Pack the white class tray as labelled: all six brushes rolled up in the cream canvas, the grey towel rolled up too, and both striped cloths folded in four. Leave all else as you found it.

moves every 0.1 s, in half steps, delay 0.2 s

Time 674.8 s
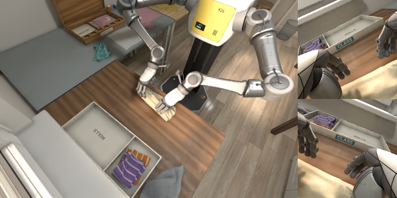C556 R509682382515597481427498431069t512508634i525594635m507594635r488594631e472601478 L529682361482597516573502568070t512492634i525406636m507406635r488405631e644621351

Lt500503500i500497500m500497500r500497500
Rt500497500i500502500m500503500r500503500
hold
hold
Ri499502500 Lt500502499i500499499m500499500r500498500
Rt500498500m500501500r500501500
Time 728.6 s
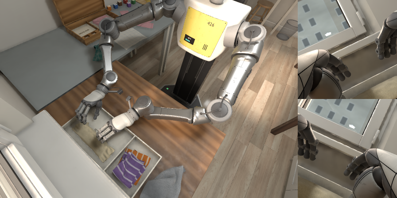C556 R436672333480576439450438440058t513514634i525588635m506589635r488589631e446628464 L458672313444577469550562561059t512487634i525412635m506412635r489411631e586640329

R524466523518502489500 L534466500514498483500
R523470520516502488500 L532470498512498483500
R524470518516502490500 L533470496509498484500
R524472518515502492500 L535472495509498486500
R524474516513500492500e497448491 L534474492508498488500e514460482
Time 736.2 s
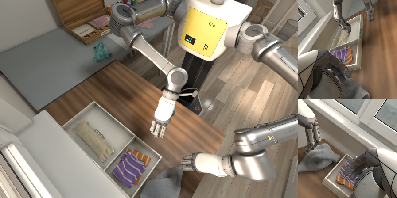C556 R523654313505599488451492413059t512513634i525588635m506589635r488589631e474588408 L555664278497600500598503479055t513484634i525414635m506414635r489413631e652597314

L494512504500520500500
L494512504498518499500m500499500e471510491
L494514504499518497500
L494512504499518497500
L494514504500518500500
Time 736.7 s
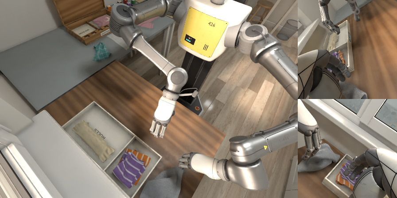C556 R523654313505599488451492413059t512513634i525588635m506589635r488589631e474588408 L553668278499600500592501460056t513485634i525413635m506413635r489413631e646600313

L497514503500516500500
L496514505500516500500
L496514505498516499500t500501500r500499500
L494514504499514497500
L495514503499512497500
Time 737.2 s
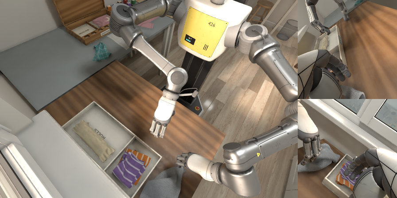C556 R523654313505599488451492413059t512513634i525588635m506589635r488589631e474588408 L552673278499600501584501446056t513485634i525413635m506413635r489413631e640605312

L495514503500512500500
L497516503500512500500
L496516505500512500500
L496516505498510499500
L495516503498510499500
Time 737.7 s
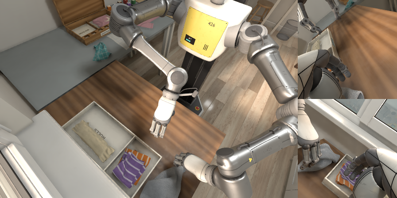C556 R523654313505599488451492413059t512513634i525588635m506589635r488589631e474588408 L551678279500600501577500436057t513486634i525413635m506413635r489412631e635608311

L495520503500510500500
L497522503500508500500
L497524503500506500500
L497526503498506499500
L497528503498506499500
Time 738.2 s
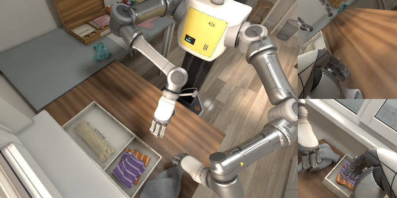C556 R523654313505599488451492413059t512513634i525588635m506589635r488589631e474588408 L550684279500600500571501430057t513486634i525413635m506413635r489412631e630613311

L497528503500506500500e472516503
L497526503500506500500
L497516503
hold
hold
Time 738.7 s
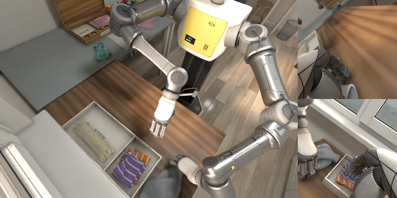C556 R523654313505599488451492413059t512513634i525588635m506589635r488589631e474588408 L549692279500600500567500426057t513486634i525413635m506413635r489412631e626616312

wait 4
Lt500498500i500502500m500501500r500502500
Lt500495500r500505500
Lt501487499i500507500m500503500r500506500
Lt501479497i499511499m500506499
Lt501479496i499513498m500508499r500504500
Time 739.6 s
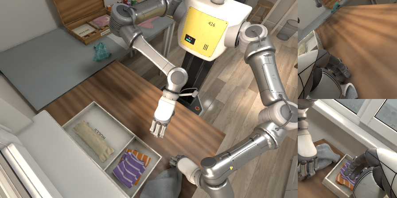C556 R524654313505599488451492413059t512513634i525588635m506589635r488589631e474588408 L549692279500600500567500426051t513481634i525415635m506414635r489416631e626616312

Lt500490498i500508499m500507499r500506500
Lt499499500m500505500r500508500
Lt498504502r500507500
L499496504t498505502i500499501
Lt498505502r500501500
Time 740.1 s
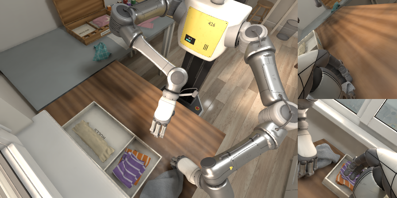C556 R523654313505599488451492413059t512513634i525588635m506589635r488589631e474588408 L549692279500600500567500426024t516465632i524427634m506423634r489425631e626616312

Lt499506501i500498501m500500501r500498500
L501498504t499503501m500498501r500499500
Lt500497500i500502500m500500501r500503500
Lt501491498i500504499m500502499
Lt501489497i500506499m500503499
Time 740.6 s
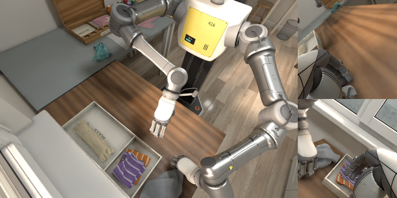C556 R523654313505599488451492413059t512513634i525588635m506589635r488589631e474588408 L548692279500600500567500426031t515471634i524426635m506423635r489426632e626616312

Lt501485496i499508498m500505499r500502500
Lt501486496i499508498m500505499
L499496504t500488496i499507498m500505499r500502500
Lt500492497i500506499m500504499r500503500
Lt499494498m500503499
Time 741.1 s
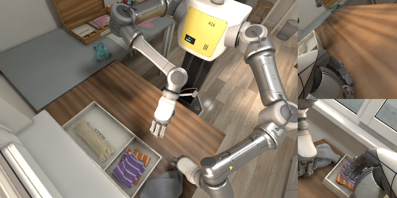C556 R523654313505599488451492413059t512513634i525588635m506589635r488589631e474588408 L548692279500600500567500426002t519451629i523437633m506429634r489430632e626616312

Lt499495499i500504499m500503500r500503500
Lt499495499i500505499m500503500r500503500
Lt499494498i499506498m500503500r500503500
Lt499493498i499507498m500503500r500503500
Lt499493498
L499498504t499492497i499507498m500503499r500502499
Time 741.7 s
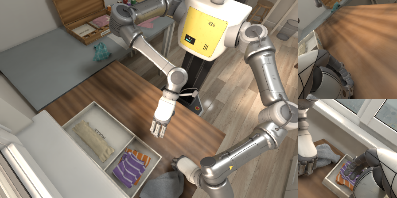C556 R523654313505599488451492413059t512513634i525588635m506589635r488589631e474588408 L548692279500600500567500426000t519449629i524439633m506434633r489435632e626616312

Lt500492496i499508497m500504499r500503499
Lt500492496
Lt500492496i499508497
Lt500491497
Lt500491497
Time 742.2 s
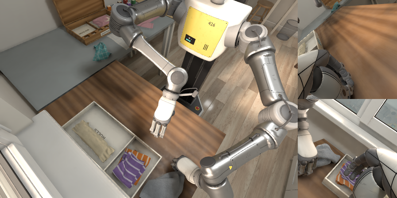C556 R523654313505599488451492413059t512513634i525588635m506589635r488589631e474588408 L548692279500600500567500426000t519448630i524439634m506436634r489438631e626616312

Lt500491496i499508497
Lt500491496i499509497m500504499r500501500
L501498504t500491496i499510497
Lt500491496
Lt500490496r500502500
Lt500490495m500504498
Lt500489495
Lt500489495i499510496
Lt500489495
L501494504t500489495m500505498
L501488504t500489495
L501484504t500489495
L501484504t500489495
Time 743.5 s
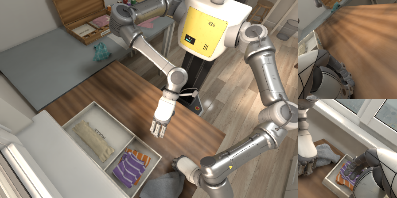C556 R523654313505599488451492413059t512513634i525588635m506589635r488589631e474588408 L548691279500600500567500426000t519449630i525440634m507436634r489440631e626616312

L501484504t500489495
L501484504t500489495
L501484504t500489495
L501484504t500489495
L501482504t500489495
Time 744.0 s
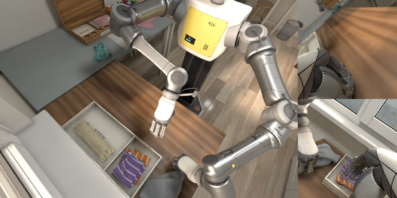C556 R523654313505599488451492413059t512513634i525588635m506589635r488589631e474588408 L549688279500600500567500426000t519449630i525440634m507436634r489440631e628614312

L501482504t500489495
L501486504t500489495
Lt500489495
Lt500489495
Lt500489495
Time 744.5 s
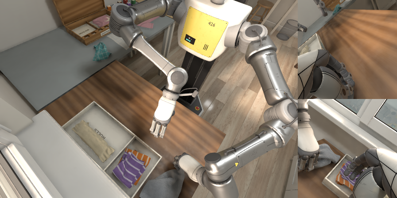C556 R523654313505599488451492413059t512513634i525588635m506589635r488589631e474588408 L549684280500600500567500426000t519449630i525440634m507436634r489440631e629613311

Lt500489495
Lt500489495
Lt500489495 B497500500
Lt500489495 B487500500
Lt500489495 B473500500
Lt500489495 B459501501
Lt500489495 B449501501
